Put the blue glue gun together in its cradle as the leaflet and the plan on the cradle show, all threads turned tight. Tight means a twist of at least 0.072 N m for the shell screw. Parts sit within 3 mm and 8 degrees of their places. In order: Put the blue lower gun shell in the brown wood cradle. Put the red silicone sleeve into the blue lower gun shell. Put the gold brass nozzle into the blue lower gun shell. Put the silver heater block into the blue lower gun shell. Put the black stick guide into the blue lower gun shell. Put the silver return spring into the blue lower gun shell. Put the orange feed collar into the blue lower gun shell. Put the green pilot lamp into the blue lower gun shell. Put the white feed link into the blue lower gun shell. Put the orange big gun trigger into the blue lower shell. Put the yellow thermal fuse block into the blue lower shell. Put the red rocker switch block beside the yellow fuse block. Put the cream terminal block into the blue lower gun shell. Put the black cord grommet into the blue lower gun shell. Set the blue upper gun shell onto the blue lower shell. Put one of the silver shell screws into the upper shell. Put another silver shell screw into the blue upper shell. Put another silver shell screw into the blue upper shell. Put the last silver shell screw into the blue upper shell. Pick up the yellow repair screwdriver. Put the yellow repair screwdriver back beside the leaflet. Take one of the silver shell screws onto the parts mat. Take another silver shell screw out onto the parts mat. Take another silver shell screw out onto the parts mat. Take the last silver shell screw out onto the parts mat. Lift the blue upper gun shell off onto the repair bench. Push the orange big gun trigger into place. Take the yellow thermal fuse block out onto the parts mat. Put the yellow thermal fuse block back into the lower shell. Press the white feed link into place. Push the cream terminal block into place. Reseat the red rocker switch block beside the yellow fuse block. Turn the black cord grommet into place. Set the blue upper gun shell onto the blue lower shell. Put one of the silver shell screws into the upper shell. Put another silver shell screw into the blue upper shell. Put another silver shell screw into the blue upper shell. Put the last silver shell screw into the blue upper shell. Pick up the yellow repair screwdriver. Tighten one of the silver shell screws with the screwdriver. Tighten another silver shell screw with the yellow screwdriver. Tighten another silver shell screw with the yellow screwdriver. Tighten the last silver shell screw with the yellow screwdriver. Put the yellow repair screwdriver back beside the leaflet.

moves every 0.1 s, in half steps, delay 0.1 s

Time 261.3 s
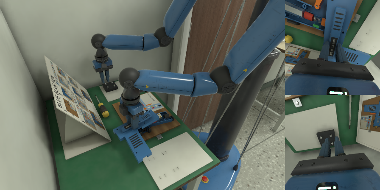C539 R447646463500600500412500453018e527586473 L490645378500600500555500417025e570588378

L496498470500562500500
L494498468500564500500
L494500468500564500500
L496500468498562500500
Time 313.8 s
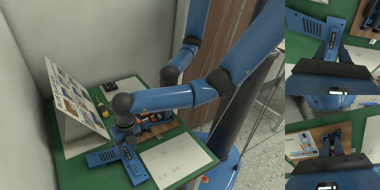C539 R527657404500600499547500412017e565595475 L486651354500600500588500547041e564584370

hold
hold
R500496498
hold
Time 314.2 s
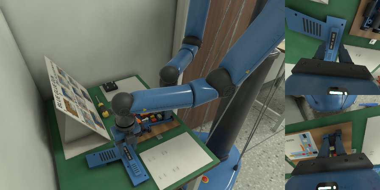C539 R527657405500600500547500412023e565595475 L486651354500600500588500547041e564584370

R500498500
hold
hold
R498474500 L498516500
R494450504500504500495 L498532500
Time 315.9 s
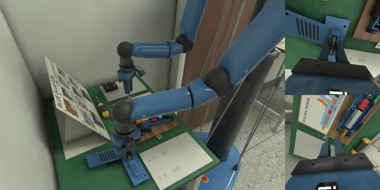C539 R479646440501600499456500410018e553594472 L485659353500600500588500547025e562583369

R411498565502550500500
R413498563502548502500
R415500563502548502500
R419500561500546500500
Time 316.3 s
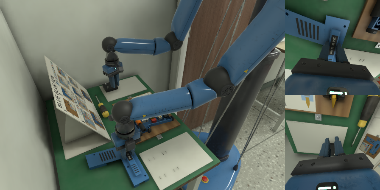C539 R460646454500600500426500433018e540591472 L485659353500600500588500547025e562583369

R436498549500536502500
R458498532502524502500
R480498514502512500500
R494498502
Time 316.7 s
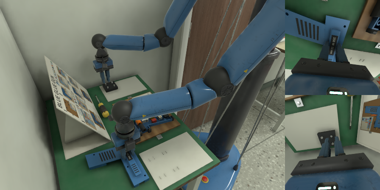C539 R447646464500600500412500453018e527586473 L485659353500600500588500547025e562583369

hold
hold
hold
hold
L500498500
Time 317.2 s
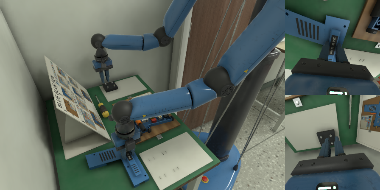C539 R447646464500600500412501453018e526586473 L485659353500600500588500547025e562583369

hold
L500498500
hold
L500498502
hold
L500486500
L500462500
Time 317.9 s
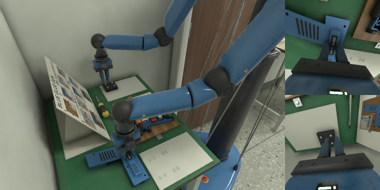C539 R447646464500600500412500453018e526586473 L485659354500600500588500547025e562583369

L506442496500506500500
L518432490500516500500
L532444478500530500500
L548472466500546498500
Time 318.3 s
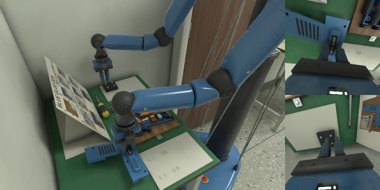C539 R447646464500600500412501453018e526586473 L487648352499600500591501542025e565585369

L558492459500556498500
L560498457498558500500
L556500463498558500500
L548500474500560498500
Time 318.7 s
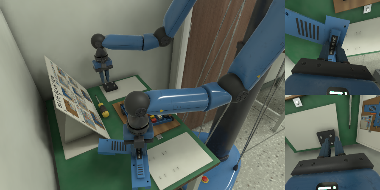C539 R447646463500600500412501453018e526586473 L499644344500600500600500503025e575589368

L536500492500560498500
L518500514500558500500
L504500532500560500500
L494500546500560500500
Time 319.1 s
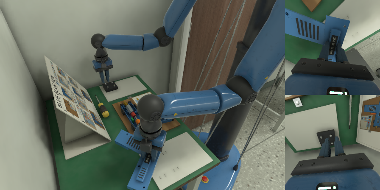C539 R447646463500600500412500453018e526586473 L506644342500600500591500458025e581591369

L488500552500558500500
L487498554500558500500
L487498554500558500500
L487498554500558500500
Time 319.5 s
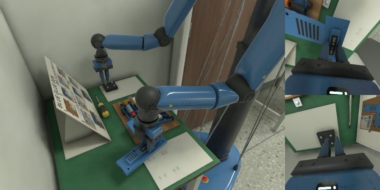C539 R447646464500600500412500453018e526586473 L504644353500600500563500422025e582592372

L489500554500560500500
L489500554502560500500
L487500554502558500500
L487498554500558500500
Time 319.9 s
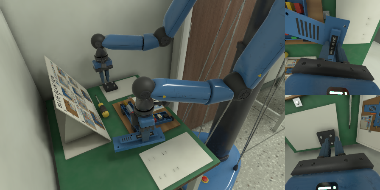C539 R447646464500600500412500453018e526586473 L501644365500600500521500402025e580592375

L489498554500558500500
L489498554502558500500
L487498554502558500500
L487500554500560500500
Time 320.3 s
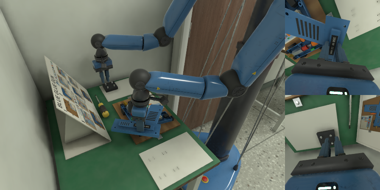C539 R447646464500600500412500453018e526586473 L499644377501600500476500403025e578591378

L488500552500560500500
L488498552500558500500
L489500554502558500500
L489502554502558500500
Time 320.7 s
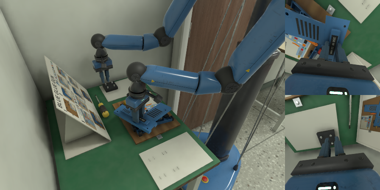C539 R447646464500600500412500453018e526586473 L495644389501600499435500424025e575590382

L490510544500548500500
L492522528500530502500
L496524514502516502500
hold
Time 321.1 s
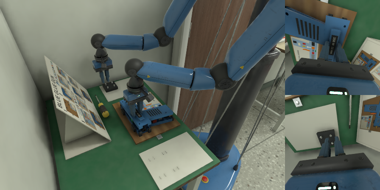C539 R447646464500600500412500453018e526586473 L493647399500600499413500451025e572588385

L502500500500500500500
hold
L500500500
hold
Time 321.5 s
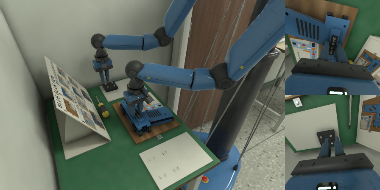C539 R447646464500600500412500453018e526586473 L493649400500600500412500453025e572588385

hold
hold
L500498500502498502500
L500500498504498504500
hold
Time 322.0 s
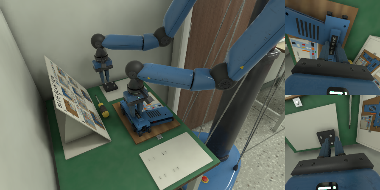C539 R447646464500600500412500453018e526586473 L493649400499600501412499453025e572588385

L502502500
L500508502
L500514500
L500516500
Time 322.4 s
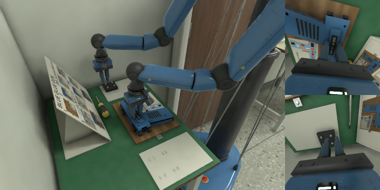C539 R447646464500600500412500453018e526586473 L493650399498600502412499453025e573589384

L502514500
L500508500
hold
hold
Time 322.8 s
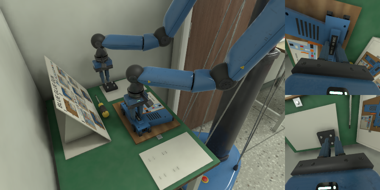C539 R447646464500600500412500453018e526586473 L493653400499600502412500453025e572588384

L500502500500500502512
hold
hold
hold
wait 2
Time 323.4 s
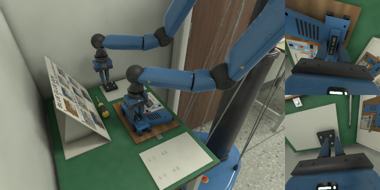C539 R447646464500600500412500453018e526586473 L493653399499600501412500453037e572588385

hold
hold
R496506516 L502476496
R494514530 L506456486500500500519
R494514532 L522460458
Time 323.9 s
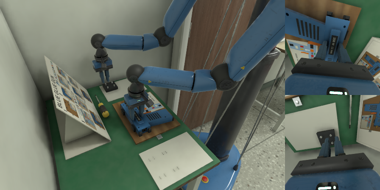C539 R447646465500600500412501453018e526586474 L493651399498600502412499453037e573589384

R494510528 L537476430
R496504516500500502500 L545488414
R500500504 L547496408
R502500498500500500500 L549500406
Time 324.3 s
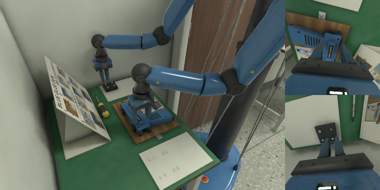C539 R445649471500600500412500453018e525585476 L500645386498600502412499453056e581592380

L549502408
L547500408
L545500408
L545500410
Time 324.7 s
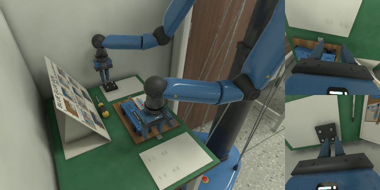C539 R445649470500600500412500453018e525585476 L511645365498600502412499453056e591594376

L543500416
L533504436496500498500
L522508460496498496500
L510504480
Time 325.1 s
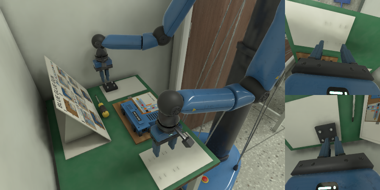C539 R446649470500600500412500453018e525585476 L520645347499600501412499453056e596595374

L502500494498500498500
hold
hold
R500516500500502500500
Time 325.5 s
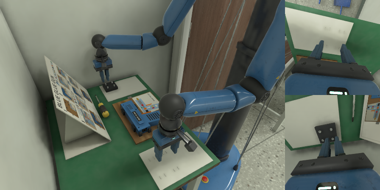C539 R445649471500600500412500453018e525585476 L521646345500600500412500452056e595595374

R500532500 L500500500
R500536500500502500500
R500532502
R502518502
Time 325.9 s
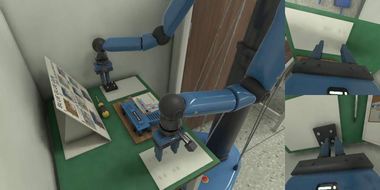C539 R445655471500600500411500454018e524585476 L522646345500600500412500452056e595595374

R502504500
hold
R500498500500500500482
hold
R500500500
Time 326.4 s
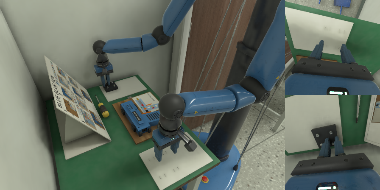C539 R446657471500600500411500454018e524585476 L521646345500600500412500452056e595595374

hold
hold
hold
hold
